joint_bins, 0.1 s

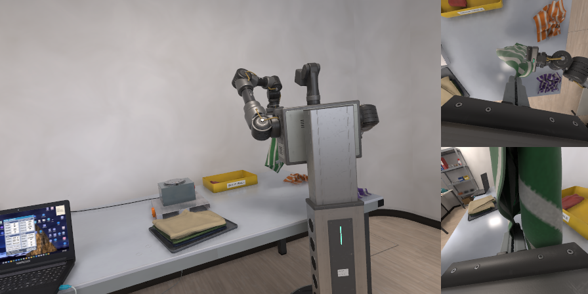R joints 71 20 -97 93 -13 22 63, 468 121 205, -20 95 -26, 98 21 0, 2. L joints 140 12 -115 101 -68 46 -4, 471 108 446, 0 0 -100, 0 -100 0, 2. Torso joints 761. Base. Camera -1228 448 545, 99 2 -12, 1 -99 -11

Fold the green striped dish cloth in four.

128 128 128 128 128 128 128 0 128 128 128 128 128 128 128 0 128 128 128 128
